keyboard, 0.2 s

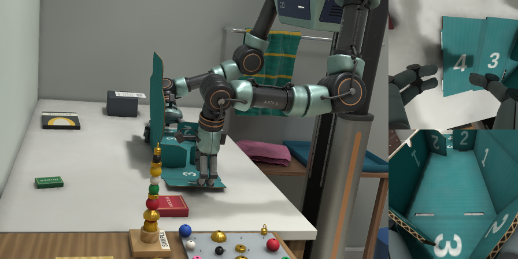R -21 451 1497, 19 49 -85, -98 -1 -22, 126, tips 0 -96 131, 12 87 137, -12 81 141. L 64 436 1140, -4 97 23, -18 -23 96, 46, tips 0 32 129, 12 -31 131, -12 -31 131. Base. Camera 1270, 3 27 96, 99 -11 0

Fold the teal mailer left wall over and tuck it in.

L> f7 i1 x1
